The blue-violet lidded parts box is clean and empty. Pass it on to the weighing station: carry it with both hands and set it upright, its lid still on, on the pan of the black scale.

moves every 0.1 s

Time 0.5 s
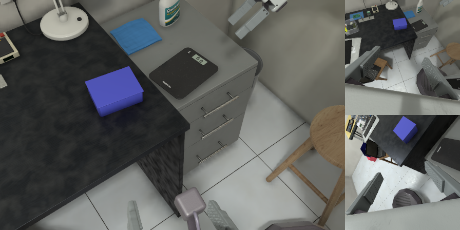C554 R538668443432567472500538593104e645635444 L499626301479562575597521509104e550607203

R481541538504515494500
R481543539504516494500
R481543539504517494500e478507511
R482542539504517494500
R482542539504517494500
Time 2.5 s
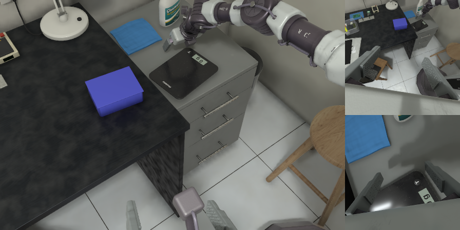C554 R504750517477585547590500544104e559655444 L498626301479562575597521509104e550607203

hold
L503499499
R501499498
hold
hold
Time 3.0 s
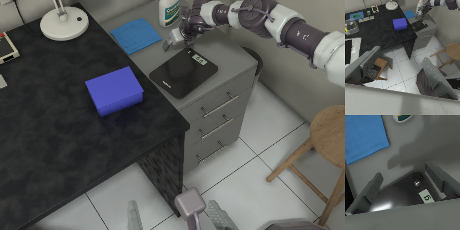C554 R504750517477585547590500544104e558657443 L499626301479562575597521509104e550607203

R501498498
R502497498
R502497498
hold
hold
hold
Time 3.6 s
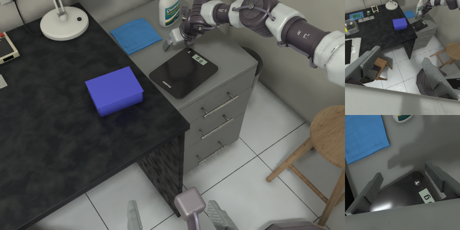C554 R504750516477585547590500544104e558656444 L499626301479562575597521509104e550607203

R502502499
R502507498
R502512497
R503514497
R503512496
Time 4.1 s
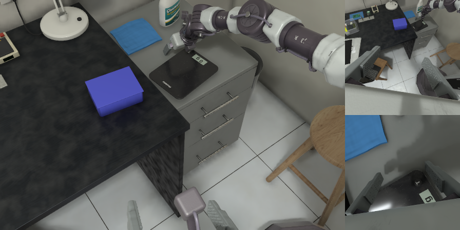C554 R505755516477585547590500544104e557660442 L498626301479562575597521509104e550607203

R504508496
R502503496
hold
hold
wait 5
R504498495
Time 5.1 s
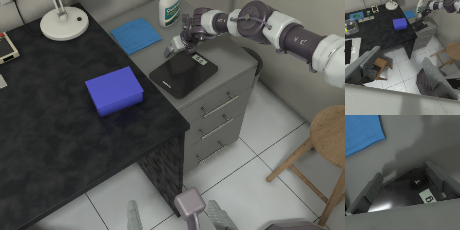C554 R505757515477585547590500544104e557661442 L499626301479562575597521509104e550607203

R506498490499500500500
R505497483497498498500
R502498478494495497500
R500499474491493495500
R499500472490493494500
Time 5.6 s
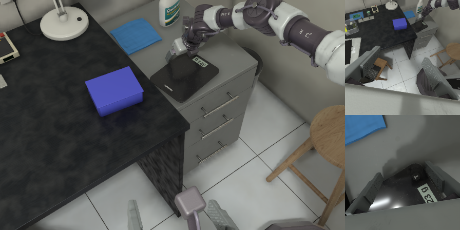C554 R506756508478589540588500548104e561656445 L499626301479562575597521509104e550607203

R499501470489492494500
R500501470489492494500
R501501471490492493500
R501501471490492493500
R502501474491493493500
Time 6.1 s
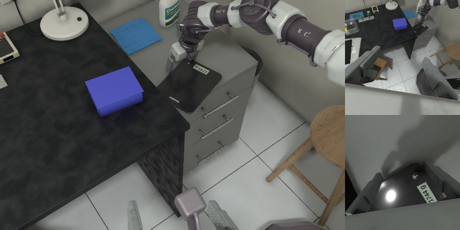C554 R506757495484596522581500559104e557654444 L499626301479562575597521509104e550608203

R502501479493494494500
R502500487
hold
hold
hold
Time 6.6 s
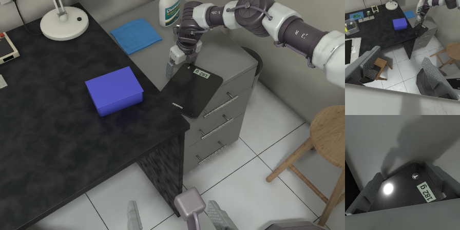C554 R506757490488598515578500563104e555654442 L499626301479562575597521509104e550608203

hold
R497489503499500500490
R493476507499501502490
R487461505500502505466
R484453499501503507500
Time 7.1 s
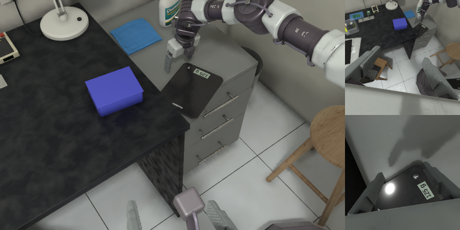C554 R503749492485598514578503562090e555650443 L498626301479562575597521509104e550607203

R480449492501503507500
R477451486500503507500
R473454480500503507500e505476504
R470458477500503507500
R466462473500503506500
